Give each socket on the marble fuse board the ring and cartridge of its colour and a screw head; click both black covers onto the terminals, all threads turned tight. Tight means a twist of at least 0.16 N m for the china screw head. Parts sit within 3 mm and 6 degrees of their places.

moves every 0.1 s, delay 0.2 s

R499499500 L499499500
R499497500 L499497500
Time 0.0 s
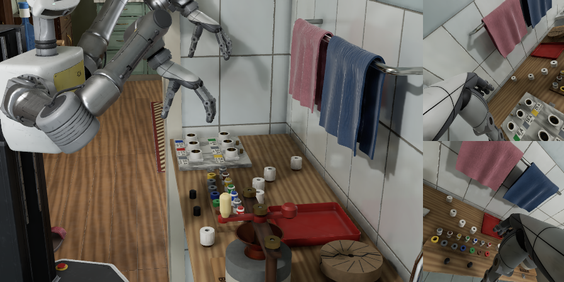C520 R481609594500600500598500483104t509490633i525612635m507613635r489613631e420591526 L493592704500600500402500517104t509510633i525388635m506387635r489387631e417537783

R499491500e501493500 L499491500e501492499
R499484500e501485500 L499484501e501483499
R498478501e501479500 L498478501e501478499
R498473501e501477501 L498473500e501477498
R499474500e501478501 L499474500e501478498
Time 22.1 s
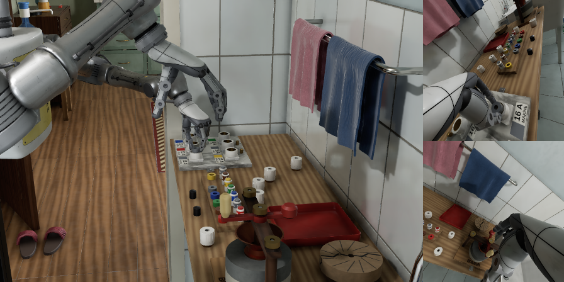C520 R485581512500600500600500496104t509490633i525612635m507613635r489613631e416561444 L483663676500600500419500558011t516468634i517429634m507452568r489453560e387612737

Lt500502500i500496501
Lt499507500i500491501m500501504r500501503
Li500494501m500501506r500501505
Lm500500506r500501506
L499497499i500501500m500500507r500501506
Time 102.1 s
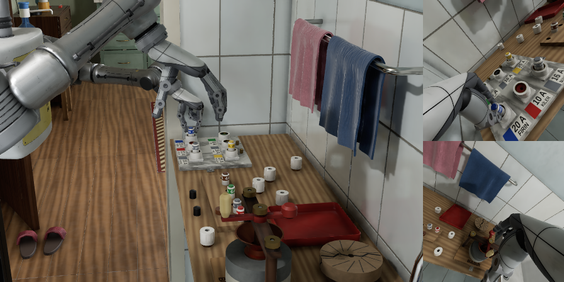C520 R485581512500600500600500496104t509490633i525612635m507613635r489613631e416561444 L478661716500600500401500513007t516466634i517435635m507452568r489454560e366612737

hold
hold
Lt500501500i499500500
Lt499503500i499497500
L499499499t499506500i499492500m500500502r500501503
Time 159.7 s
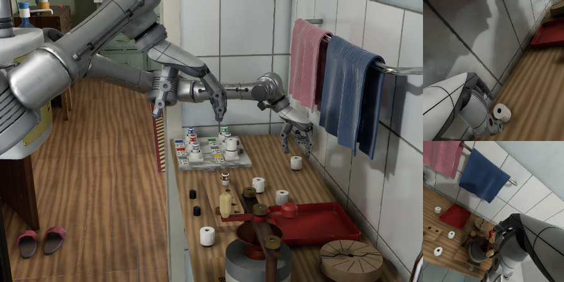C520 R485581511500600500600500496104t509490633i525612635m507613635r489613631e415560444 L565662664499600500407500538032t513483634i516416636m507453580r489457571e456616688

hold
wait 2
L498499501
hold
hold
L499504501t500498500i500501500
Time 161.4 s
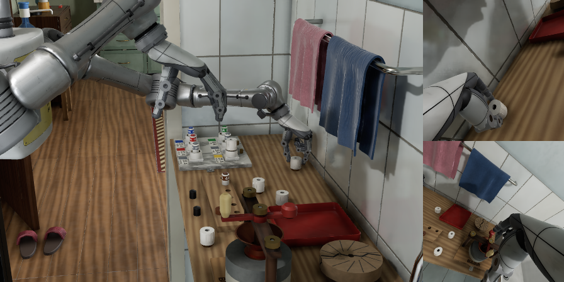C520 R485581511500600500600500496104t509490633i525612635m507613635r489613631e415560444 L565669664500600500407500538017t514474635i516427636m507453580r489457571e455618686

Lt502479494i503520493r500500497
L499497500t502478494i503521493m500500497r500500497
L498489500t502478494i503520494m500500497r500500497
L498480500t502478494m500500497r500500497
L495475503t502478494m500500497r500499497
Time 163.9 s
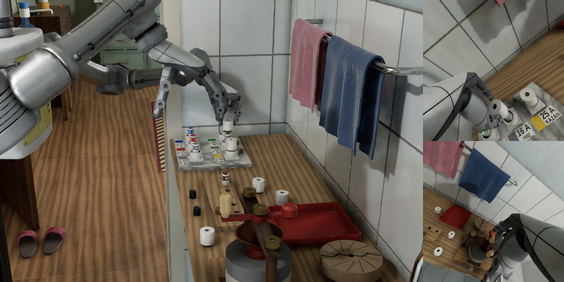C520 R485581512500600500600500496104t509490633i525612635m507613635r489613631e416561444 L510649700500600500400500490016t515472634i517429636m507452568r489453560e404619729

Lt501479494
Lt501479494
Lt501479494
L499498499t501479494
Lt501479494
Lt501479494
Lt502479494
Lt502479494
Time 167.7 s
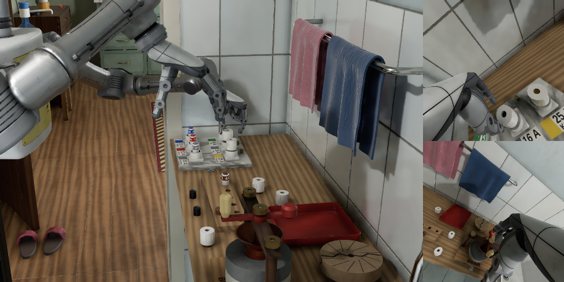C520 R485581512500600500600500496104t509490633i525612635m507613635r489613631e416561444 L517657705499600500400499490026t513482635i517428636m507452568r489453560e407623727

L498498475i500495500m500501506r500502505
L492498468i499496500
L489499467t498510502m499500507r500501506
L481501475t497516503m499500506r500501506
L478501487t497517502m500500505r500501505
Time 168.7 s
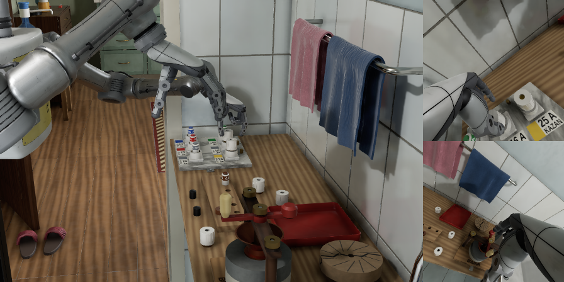C520 R485581511500600500600500496104t509490633i525612635m507613635r489613631e415561444 L515657698499600500401499490037t512490634i517421636m507453580r489457571e408625725

L520500514t503483499
L511499493t502492499
L498498474t500501500
L492497468t499504500
L489500468t498511502
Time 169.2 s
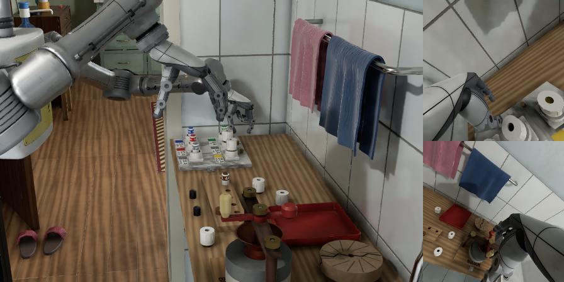C520 R486581512500600500600500496104t509490633i525612635m507613635r489613631e416561444 L521658704499600500400499490017t515471633i517421636m507453580r489457571e411623725

L482501475t497517503
L478501487t497517502
L488500507t499508501
L500500525t500499500
L505501531t501496500e497489508
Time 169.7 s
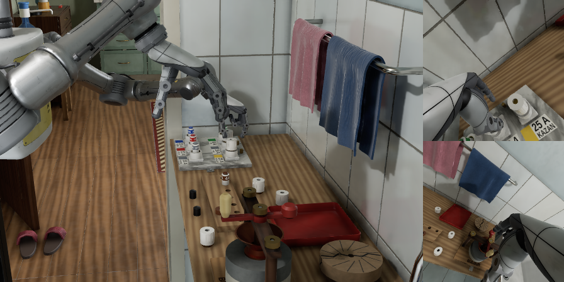C520 R485581511500600500600500496104t509490633i525612635m507613635r489613631e415561444 L514657693500600500400500490027t513481634i517421636m507453580r489457571e409627723

L508500532t502489499
L516499525t503483499
L520499513t503483498
L510499492t502492499
L498498474t500501500
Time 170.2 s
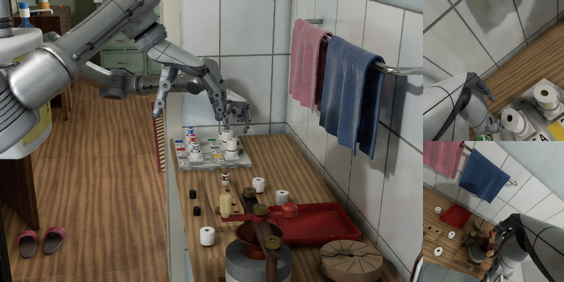C520 R485581512500600500600500496104t509490633i525612635m507613635r489613631e416561444 L519658707499600500400499490024t514477634i517421636m507453580r489457571e409622726

L493498468t499504501
L490500468t498511502
L482502476t497517503
L478501487t497516502
L488500508t499506501
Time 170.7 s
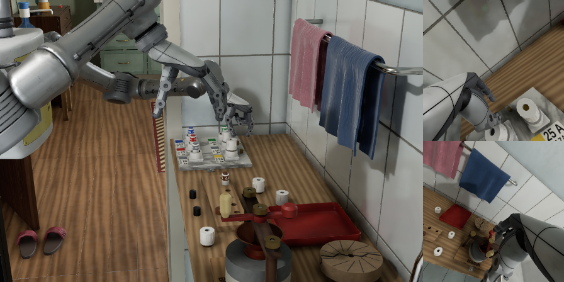C520 R485581511500600500600500496104t509490633i525612635m507613635r489613631e415561444 L519658694500600500400500490017t515470633i517421636m507453580r489457571e412625723

L500499525t500498500
L505500531
L509500532t502489499
L516500525t503483499
L520499514t503482498
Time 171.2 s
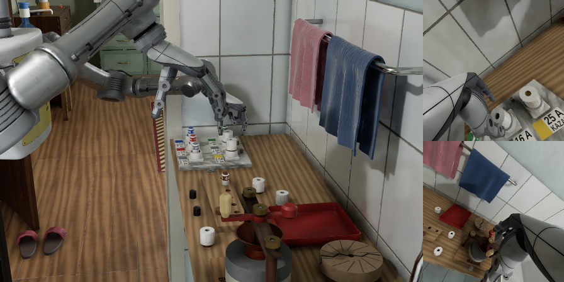C520 R485581511500600500600500496104t509490633i525612635m507613635r489613631e415561444 L515658702499600500401499490037t512491635i517421636m507453580r489457571e407624726

L511499493t502492499
L498498474t500501500
L492498468t499504501
L490500468t498510502
L482502474t497516503
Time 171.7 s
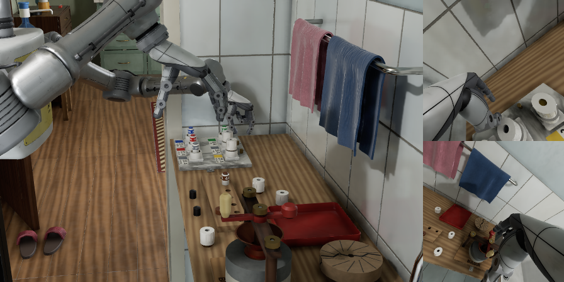C520 R485581512500600500600500496104t509490633i525612635m507613635r489613631e416561444 L521658702500600500400500490012t516465632i517421636m507453580r489457571e412624724

L478502483t497518503
L484500493
Lt500500499
L499500500t501496499
hold
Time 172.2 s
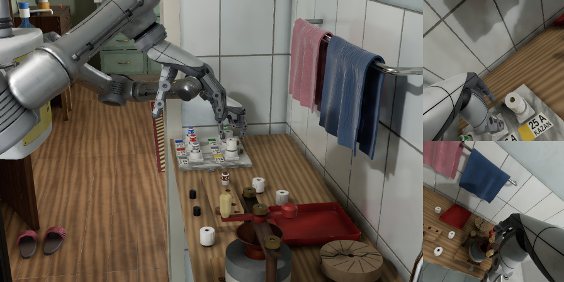C520 R485581511500600500600500496104t509490633i525612635m507613635r489613631e415561444 L514658692500600500400500490029t513482635i517421636m507453580r489457571e409627723

hold
Lt500499500
L500499508t501497500i500505499
L503499522t501496500i500507499
L498500525t501496500
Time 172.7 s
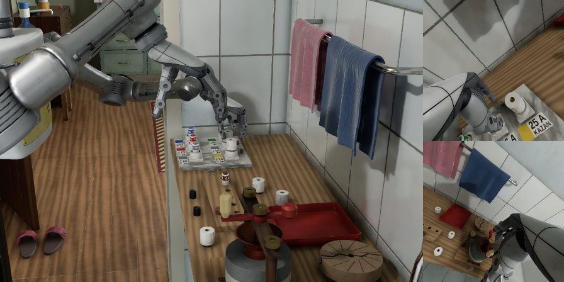C520 R485581511500600500600500496104t509490633i525612635m507613635r489613631e416561444 L514658692500600500400500490024t514478634i517421636m507453580r489457571e409627723

L487501519t500499500i500504500
L486501517i500503500
L492502513t500502500i500503500
Li500501500
Lt501490498i501509498m500500499r500500499
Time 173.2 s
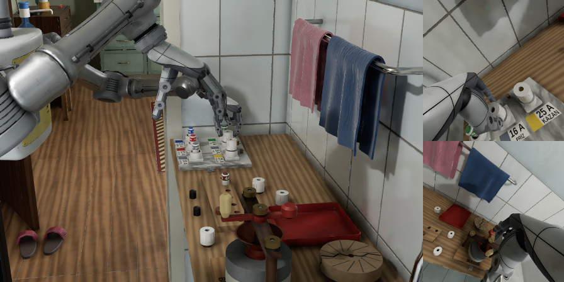C520 R485581511500600500600500496104t509490633i525612635m507613635r489613631e416561444 L510659700500600500401500489020t514477634i517428635m507453580r489457571e403625726

L498498497500513500500t502480496i502518495m500500496r500500497
L498498498500534500500t502474493i503525491r500500497
L498498499500536499500t502477494m500500497r500500497
L499498499499520499500t502477493i505527490m500500497r500500497
Lt502477493m500500497r500500497
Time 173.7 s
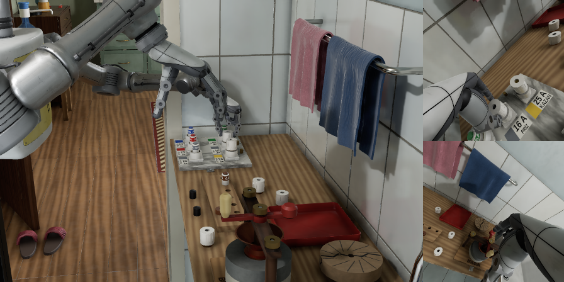C520 R485581512500600500600500496104t509490633i525612635m507613635r489613631e416561444 L510659700500600500403500525015t515472634i516428635m507453576r489457568e402618731

Lt502477493m500500497r500500497
L499498499t501477493m500500497r500499497
L499498499500511500500t501477493m500500497r500499497
L499498499500528500500t501477493m500500497r500499497
L499498498500530500500t501477493m500499497r500499498
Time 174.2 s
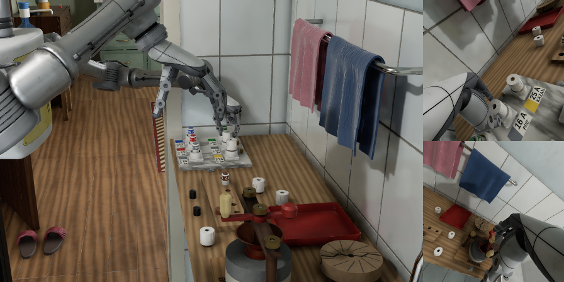C520 R485581512500600500600500496104t509490633i525612635m507613635r489613631e416561444 L510659700500600500405500532015t515472634i516428635m507453572r489456564e402617732

L498498496500517500500t501479494i505527490
Lt500479494i504526491m500499498r500498499
Lt500479494
Lt500479494i505526491
Lt500489497i503514496
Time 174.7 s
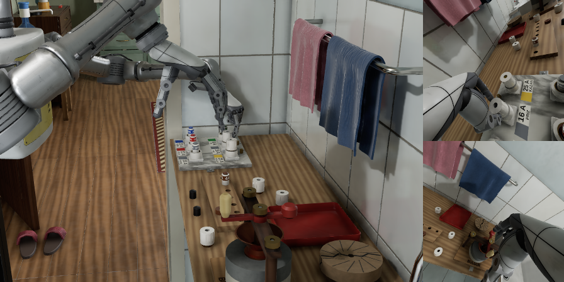C520 R485581512500600500600500496104t509490633i525612635m507613635r489613631e415561444 L511659701500600501419500559014t515470633i516429635m507452568r489454561e405611733

L497497495t500501500i500501500m500500501r500501500
Li500499500
hold
Lt500499499i500500499
Lt500499499
Lt499503500i500496500r500500501
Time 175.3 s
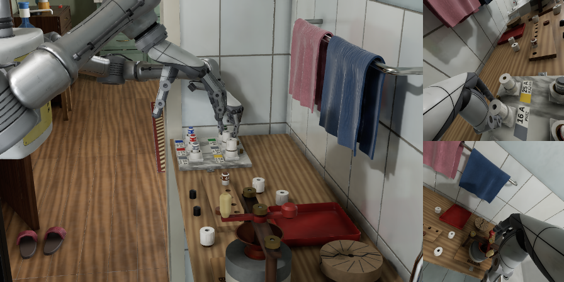C520 R485581512500600500600500496104t509490633i525612635m507613635r489613631e415561444 L510659700500600500420500560019t515474634i516426636m507452568r489454560e405611733

Lt499505500i500493500m500501505r500501505
Lt499505500i501494500m500500506r500502507
L499496500t500502500i501498500m500500506r500502507
L499487500t499504500i500497500m500500506r500501505
L499480498i500496500m500501505r500500503
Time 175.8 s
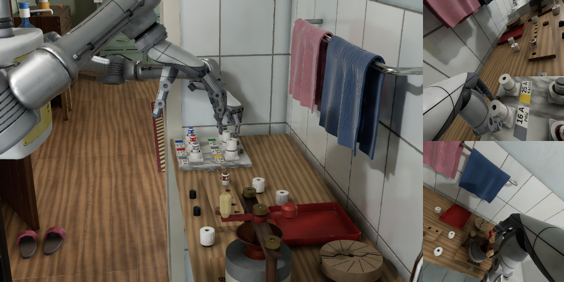C520 R485581512500600500600500496104t509490633i525612635m507613635r489613631e415561444 L510659700500600500420500560027t514479633i516420635m507452573r489456566e405611733

L501480492m500501504r500500502
L504484482
L507490469
L510494458
L512496451
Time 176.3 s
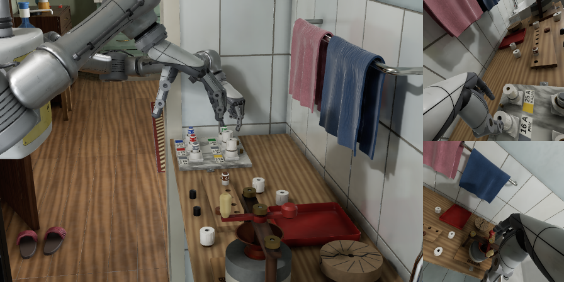C520 R485581512500600500600500496104t509490633i525612635m507613635r489613631e416561444 L512650694500600500420500560032t513482634i516416635m507453580r489457571e408608733

L512498448
L512499448
L512498448
L513498449
L513499449
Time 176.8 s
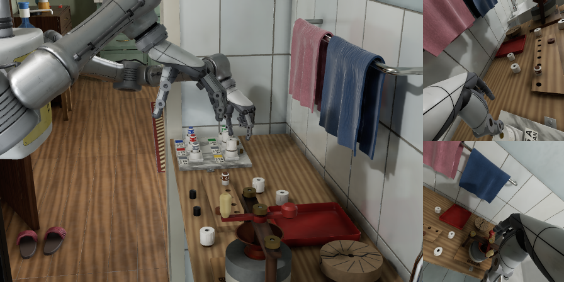C520 R485581512500600500600500496104t509490633i525612635m507613635r489613631e416561444 L519649667500600501420499560032t513482634i516416635m507453580r489457571e421615724

L512499449
L512499449
L513501449
L512506452
L510514458
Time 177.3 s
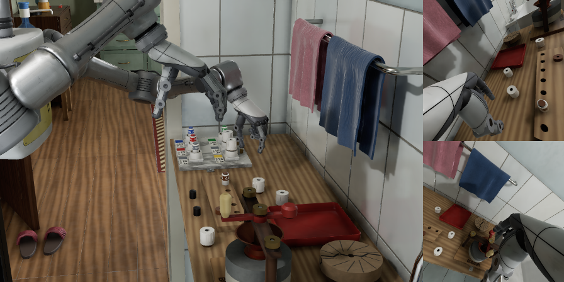C520 R485581511500600500600500496104t509490633i525612635m507613635r489613631e416561444 L527649639499600500420499560032t513482634i516416635m507453580r489457571e438621708

L507520468
L503523482
L501521494
L499516499
L499509501
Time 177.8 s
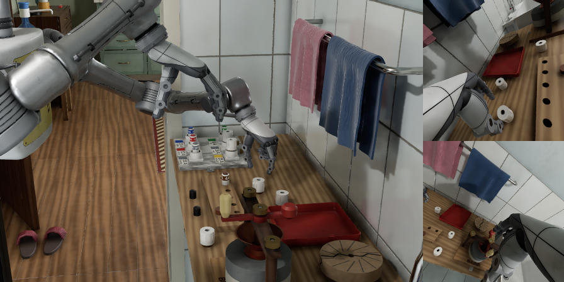C520 R485581511500600500600500496104t509490633i525612635m507613635r489613631e415561444 L531659621499600501420499560032t513482634i516416635m507453580r489457571e446626693

L499503501
L499500501
hold
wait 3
L499499501
hold
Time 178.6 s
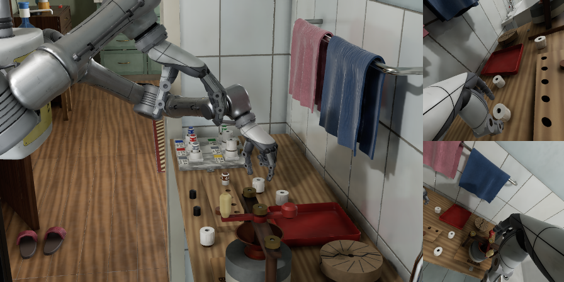C520 R485581511500600500600500496104t509490633i525612635m507613635r489613631e415561444 L531663621500600500420500560032t513482634i516416635m507453580r489457571e445629692

hold
L499505501t501497500i500502500
L499510501t501495500i500505500
L499512501t501496501
L499510501t501497501i500505500
L499507501t501497500i500505500
L499504501t501496500
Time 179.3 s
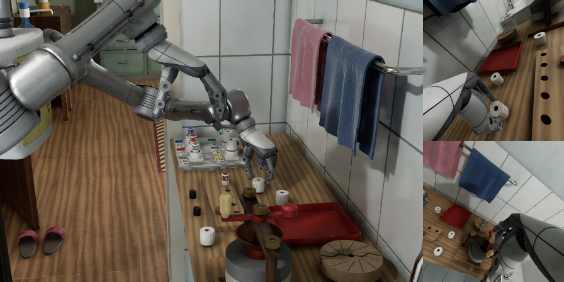C520 R485581511500600500600500496104t509490633i525612635m507613635r489613631e415561444 L531667621500600500420500560025t514478634i516420635m507453580r489457571e444630691

Lt501496500i500505500
L499500500t501496500i500505500
Lt501496500i500505500
Lt500496499i500504499
Lt501489497i501511497m500500497r500499498
L499499501t501481495i502518495r500500497
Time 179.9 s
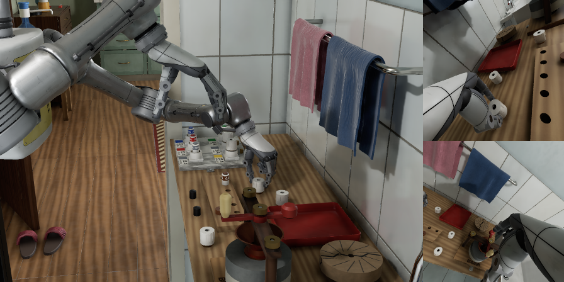C520 R485581511500600500600500496104t509490633i525612635m507613635r489613631e415561444 L531669621500600500420500560017t515474634i516426636m507453580r489457571e443632691

L499497501t502480494i503519494m500500496r500500497
L499490501t501480495i503520494m500500497r500500497
L499480501t501480495m500500497r500500497
L497468502t502480495m500500497r500500497
L495458505t501480494m500500497r500499497
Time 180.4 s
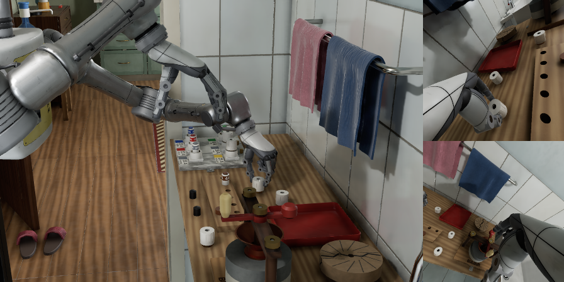C520 R485581511500600500600500496104t509490633i525612635m507613635r489613631e415561444 L531667621500600500420500560015t515472634i516428635m507453576r489456567e444631691

L490454511t501480494m500500497r500499497
L483458518500499500500t501480494m500500497r500499497
L476469527t501480495m500500497
L471481534t501480495m500499498r500499498
L467491538499499501500t501480494m500499498
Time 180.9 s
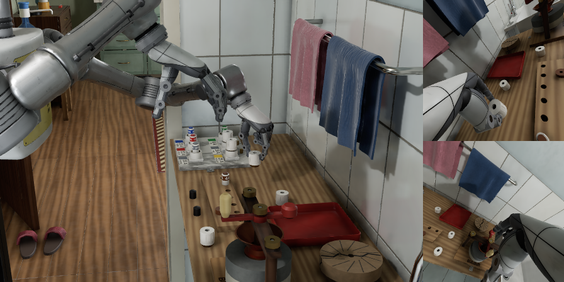C520 R485581511500600500600500496104t509490633i525612635m507613635r489613631e415561444 L527647626501600501419500559015t515472634i516428635m507453571r489455562e445623698

L465497540t501480494m500499499r499498499
L464500540500499501500t501480494
L464500540t501480494
L464500540t500480494
L465500540500499501500t500480494
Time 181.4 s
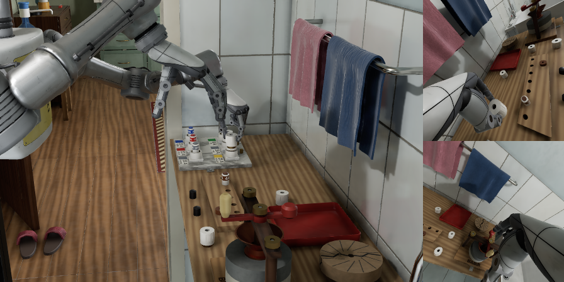C520 R485581511500600500600500496104t509490633i525612635m507613635r489613631e415561444 L510642646501600500418501558016t515472634i516428635m507452568r489453560e427619718

L465501540t500480494
L465502539t500480494
L469503535t500480494
L474506529t500480494
L483510518t500480494
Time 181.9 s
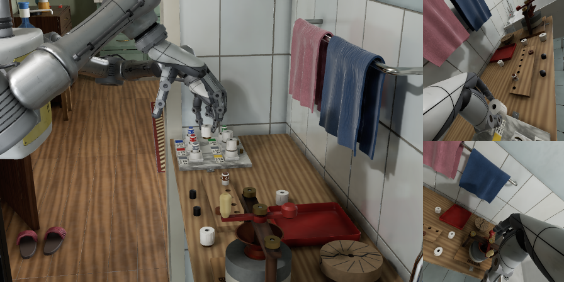C520 R485581512500600500600500496104t509490633i525612635m507613635r489613631e415561444 L491642667501600500418501557016t515472634i516428635m507452568r488453560e402611734

L491513509500499501500t500480494
L497512504t500480494
L499509501t500480494
L499504500501500500500t500480494
Lt500480494
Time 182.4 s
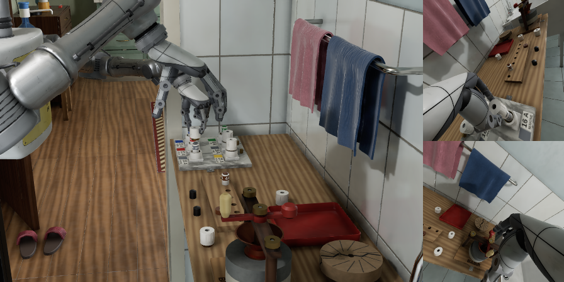C520 R485581512500600500600500496104t509490633i525612635m507613635r489613631e416561444 L483647676500600499417500556016t515472634i516428635m507452568r488453560e389608738

Lt500480494
Lt500480494
Lt500480494
Lt500480494
L499499499t499480494
Lt499480494
Lt499480494
Lt499480494
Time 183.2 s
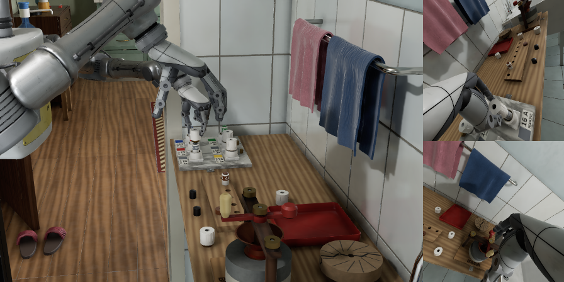C520 R485581512500600500600500496104t509490633i525612635m507613635r489613631e416561444 L483649676500600500417500556016t515472634i516428635m507452568r488453560e389609738

Lt499480494
Lt499480494
L499501500t499480494
L499503500t499480494
L499504500t499480495
L499504499t499480495
L498504499t499480494
L498504500t499480494
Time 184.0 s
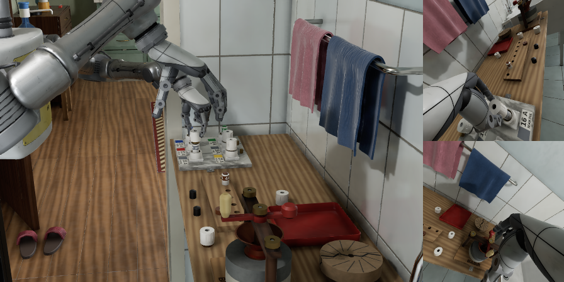C520 R485581512500600500600500496104t509490633i525612635m507613635r489613631e416561444 L483650676500600500417500556016t515472634i516428635m507452568r488453560e389610737

L499504500t499480494
L499504500t499480494
L499504500t499480494
L499505500t499480494
L499505500t499480494
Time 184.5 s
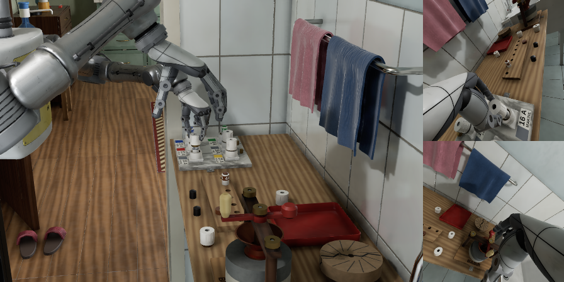C520 R485581512500600500600500496104t509490633i525612635m507613635r489613631e416561444 L483653676500600500417500556016t515472634i516428635m507452568r488453560e388612737

L499504500t498480494
L499504500t498480494
L499504500t498480494
L499504500t498480494
L499504500t498480494
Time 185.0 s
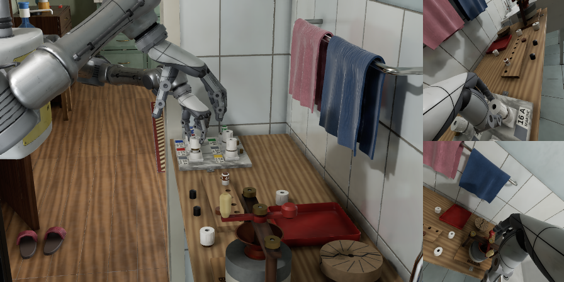C520 R485581512500600500600500496104t509490633i525612635m507613635r489613631e416561444 L483656676500600500417500556016t515472634i516428635m507452568r488453560e388613736

L499503499t498481494
Lt498481495
L498501500t498481495
Lt498481495
Lt498481495
L502500496t499490498i502511498
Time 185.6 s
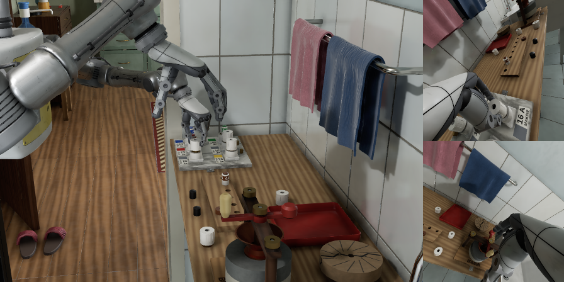C520 R485581512500600500600500496104t509490633i525612635m507613635r489613631e416561444 L483658676500600500417500556016t515471634i516427635m507452568r488453560e388614736

L509498491t500499500i500500501
L517497493t500499499i500498500
L522497501i499495500
L525498503t502490499i500497500
L527498499i500497500
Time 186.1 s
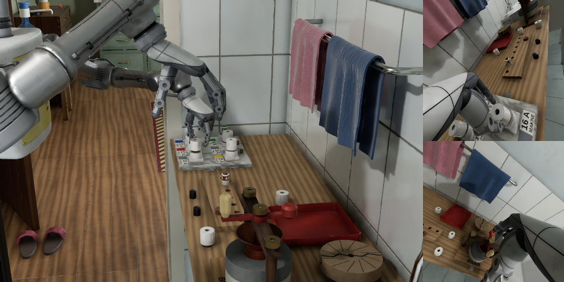C520 R485581512500600500600500497104t509490633i525612635m507613635r489613631e416561444 L488657675499600501417499556029t513485635i516428635m507452568r488453560e392616735

L514499491t501494499i500495500
L491498483t500501500m500501504r500502504
L476498480m500501506r501503507
L472500481m499500506r501503507
L470501487t497513502m499500506e485508500
